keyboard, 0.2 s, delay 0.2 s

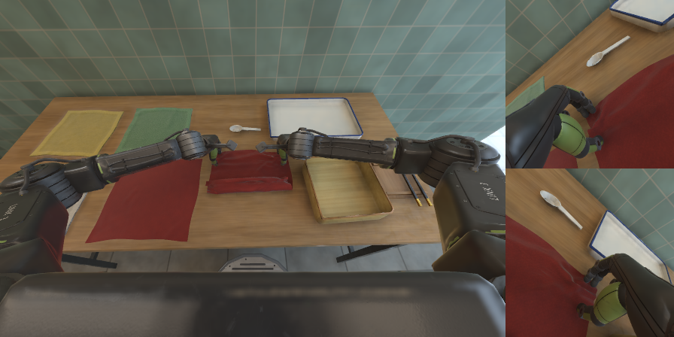R 110 563 413, 1 100 1, -2 -1 100, 36, tips 15 21 124, 23 72 125, 6 72 125, -10 40 66, -22 39 59. L -138 567 414, 4 100 0, 1 0 -100, 39, tips 15 -20 125, 24 -74 126, 6 -74 125, -10 -40 66, -21 -39 60. Base. Head 0 57. Camera 584, 0 84 54, 100 0 0

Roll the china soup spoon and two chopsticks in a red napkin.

R> f2 L> f2 x1
